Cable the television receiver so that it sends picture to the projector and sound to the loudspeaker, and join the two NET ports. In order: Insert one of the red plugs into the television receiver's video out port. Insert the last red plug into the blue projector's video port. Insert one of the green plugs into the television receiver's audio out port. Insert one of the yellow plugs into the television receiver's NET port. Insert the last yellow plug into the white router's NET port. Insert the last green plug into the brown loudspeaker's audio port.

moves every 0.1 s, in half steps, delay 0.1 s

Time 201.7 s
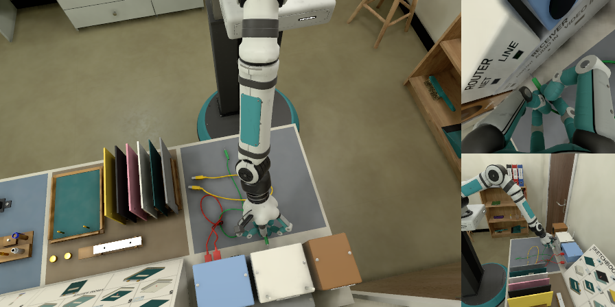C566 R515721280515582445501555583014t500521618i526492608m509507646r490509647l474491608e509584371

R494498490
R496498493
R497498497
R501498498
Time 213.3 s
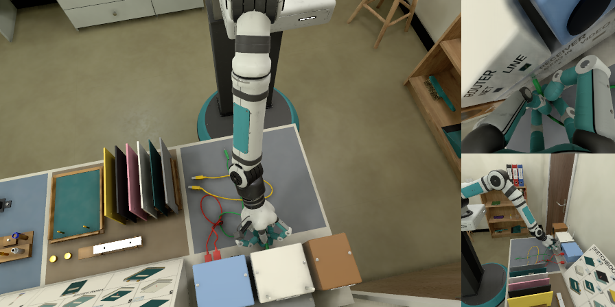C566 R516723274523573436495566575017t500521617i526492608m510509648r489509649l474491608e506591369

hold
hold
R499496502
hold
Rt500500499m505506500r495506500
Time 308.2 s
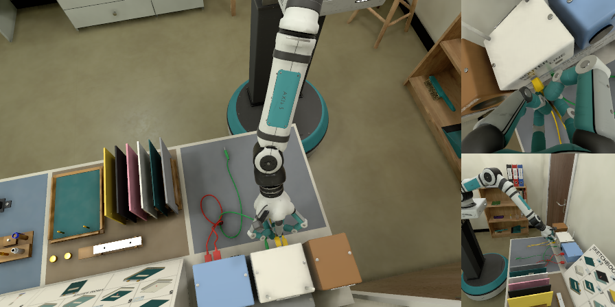C566 R523707277513575435486566574020t500521617i526492608m510513649r491514649l474492608e536590388

R505492483
R505492481
R506492479t500500499
R506494479
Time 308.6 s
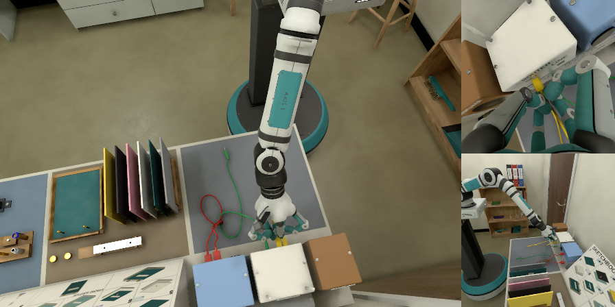C566 R523707276513575436486566574021t500521618i526492608m509515650r491515649l474492608e536590388

R506494479m494491496
hold
hold
R504498487
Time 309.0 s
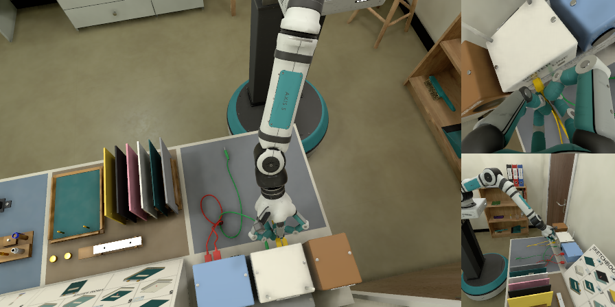C566 R523707276513576436486565574023t500521617i526492608m510516650r491516649l474492608e536590388

R502502492
R499504498
R498504501
R499502502
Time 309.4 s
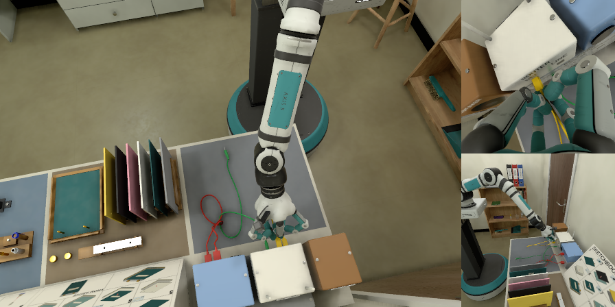C566 R523708277513575435486566574017t500521617i526492608m509511649r491511648l474492608e536590388

R499500502m494497498r508496496
R499500502
R499498502t500500501m494498498r508498497
R499498504
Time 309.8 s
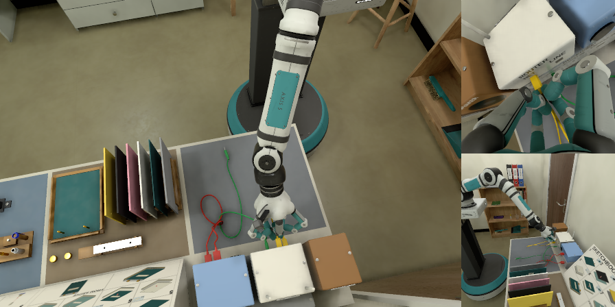C566 R523709277513575435486567573015t500521617i526492608m509508648r491508647l474492608e535590388

Rt500500501m494497498
R499498504
hold
hold
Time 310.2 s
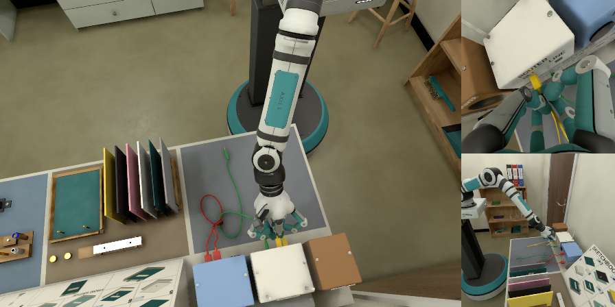C566 R523709278513574434486567573014t500521618i526492608m509508649r490508647l474492608e535590388

R499498504
R498498506
hold
R498498506
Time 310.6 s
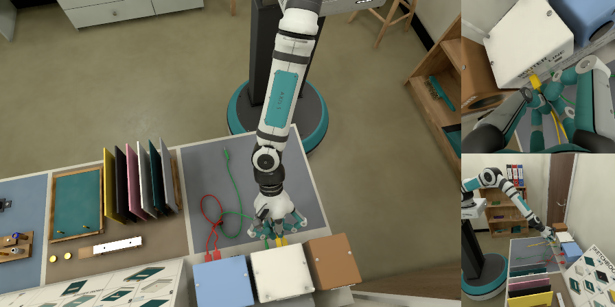C566 R523709278513574434486567573014t500521618i526492608m509507648r491507647l474492608e535589388

hold
R498498506
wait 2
Rm505506501r495506500
hold
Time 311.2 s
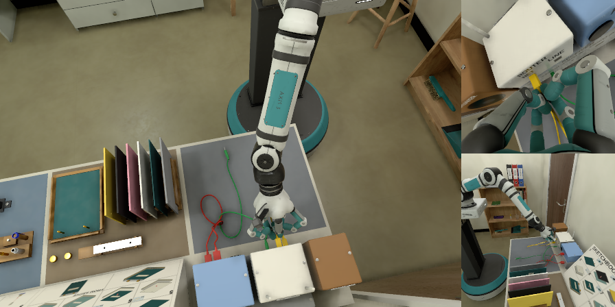C566 R523709278513574434486567573014t500521618i526492608m510507648r490507647l474492608e535589388

Rt500500499m504507501r496507500
Rm504507500r496507500
Rm503508500r497508500
Rt500500501m503508500r497508500
